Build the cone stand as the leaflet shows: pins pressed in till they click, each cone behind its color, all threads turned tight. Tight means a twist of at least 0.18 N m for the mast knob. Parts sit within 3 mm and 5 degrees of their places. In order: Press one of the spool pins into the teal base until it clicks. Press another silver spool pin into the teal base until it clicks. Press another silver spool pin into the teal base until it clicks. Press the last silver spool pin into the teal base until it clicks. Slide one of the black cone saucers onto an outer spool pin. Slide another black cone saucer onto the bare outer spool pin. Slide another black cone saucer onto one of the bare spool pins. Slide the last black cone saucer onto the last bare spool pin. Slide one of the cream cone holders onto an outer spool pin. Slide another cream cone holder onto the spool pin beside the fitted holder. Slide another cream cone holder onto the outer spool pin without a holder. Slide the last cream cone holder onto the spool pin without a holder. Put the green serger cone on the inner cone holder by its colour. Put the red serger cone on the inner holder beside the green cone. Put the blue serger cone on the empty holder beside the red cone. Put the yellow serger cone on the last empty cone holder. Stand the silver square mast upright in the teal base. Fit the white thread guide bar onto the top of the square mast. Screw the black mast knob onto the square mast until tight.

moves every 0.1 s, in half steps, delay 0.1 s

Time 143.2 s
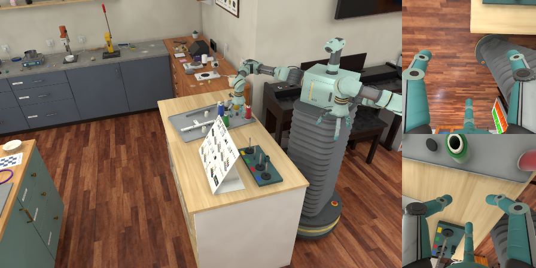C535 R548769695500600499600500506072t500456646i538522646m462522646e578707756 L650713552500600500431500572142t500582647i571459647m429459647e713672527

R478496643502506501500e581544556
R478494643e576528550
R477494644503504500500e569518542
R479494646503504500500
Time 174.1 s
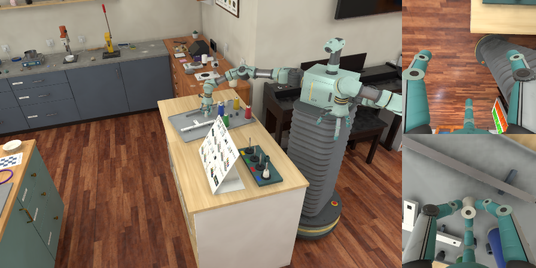C535 R494798753488599504596510525027t500478647i518510647m481511647e565711741 L650713552500600500431500572142t500582647i571459647m429459647e713672527

Rt500501500i497499499m502499499
R503494500t500504498i493496496m506497497
R504476498t500506497i490495495m508496496
R505452497i491495496
R511432486t500505498i492496497
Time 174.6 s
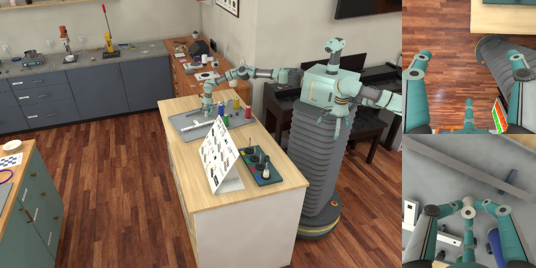C535 R494797753488599504596510525025t500479646i517510646m482510647e566711741 L650713552500600500431500572142t500582647i571459647m429459647e713672527

R520424470
R531432443
R540446417
R548458394t500506498i491495496m509495496
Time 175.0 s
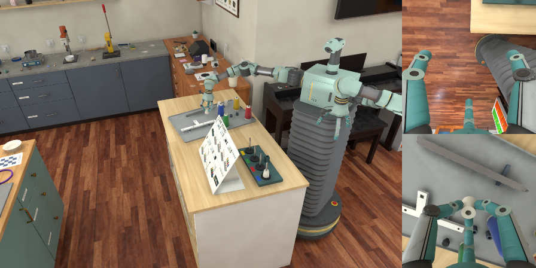C535 R496787749488599504596511525025t500479646i517510647m482511647e571707748 L650713552500600500431500572142t500582647i571459647m429459647e714672527

R554464381
R557468374
R562468372
R562468372
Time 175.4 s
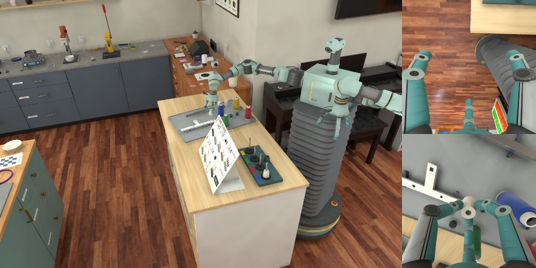C535 R503781731488599504596511525025t500479646i517510647m482510647e575706754 L650713552500600500431500572142t500582647i571459647m429459647e713672527

R562470372
R562470372
R560472371
R560472371
